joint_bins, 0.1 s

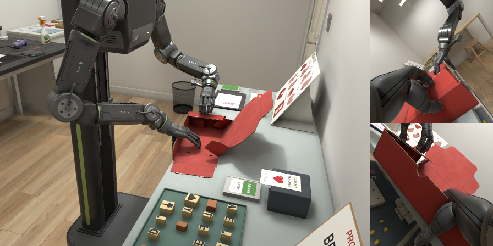R joints -18 29 -40 112 -29 -35 49, 331 -82 799, 26 9 -96, 90 32 28, 81, tips 12 -9 104, 18 88 105, 4 90 105, -11 89 102, -23 87 86. L joints -1 36 -26 105 -91 56 106, 353 90 875, 5 -41 -91, -11 90 -41, 41, tips 13 -13 105, 18 -66 105, 3 -67 105, -11 -66 102, -23 -68 92. Torso joints 835. Base. Camera 589 -1135 1430, -22 87 -44, 96 27 5

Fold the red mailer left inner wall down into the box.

127 128 128 128 127 129 129 254 128 128 128 128 128 128 128 128 128 128 128 128 128 128 128 128 128 128 128 128 128 128 82 127 129 127 128 128 128 128 128 128 128 128 128 128 128 128 128 128 128 128
